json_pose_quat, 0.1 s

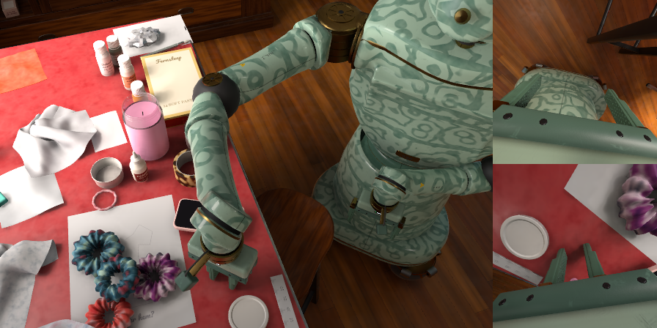R 696 -241 775, 3 0 -100, 0 -100 0, 30. L 284 -15 484, 0 0 -100, 0 -100 0, 110. Camera 970 -63 1578, -53 -26 -81, -45 90 1
{"right": {"position": [0.696, -0.241, 0.775], "rotation": [0.000, 1.000, -0.002, 0.017], "gripper": 0.030}, "left": {"position": [0.284, -0.015, 0.484], "rotation": [0.000, -1.000, 0.000, 0.001], "gripper": 0.110}}

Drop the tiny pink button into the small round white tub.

{"right": {"position": [0.686, -0.237, 0.793], "rotation": [0.000, 0.999, 0.029, 0.027]}, "left": {"position": [0.284, -0.015, 0.483]}}
